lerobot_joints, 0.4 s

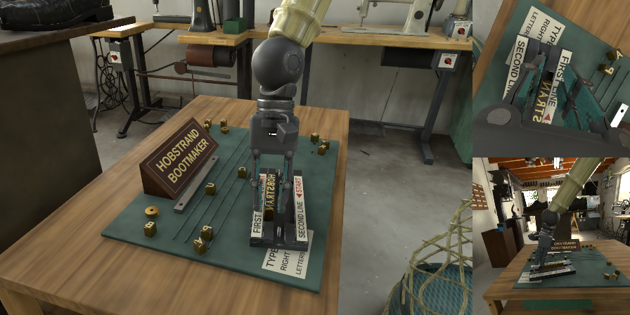R joints 128 -10 39 98 -13 -26 125, 644 264 78, -4 34 -94, 99 13 0, 29. Torso joints 499. Base. Camera 585 729 432, 22 -84 -50, -97 -25 0
{"j1.pos": 128.4, "j2.pos": -10.4, "j3.pos": 38.9, "j4.pos": 97.6, "j5.pos": -13.3, "j6.pos": -26.3, "j7.pos": 125.4, "grip.pos": 26, "t1.pos": 499.1, "forward.pos": 0.0, "left.pos": 0.0, "turn_left.pos": 0.0}

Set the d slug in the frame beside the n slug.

{"j1.pos": 126.2, "j2.pos": -2.5, "j3.pos": 40.4, "j4.pos": 97.0, "j5.pos": -19.3, "j6.pos": -34.0, "j7.pos": 115.1, "grip.pos": 26, "t1.pos": 498.4, "forward.pos": 0.2, "left.pos": 0.0, "turn_left.pos": 0.0}
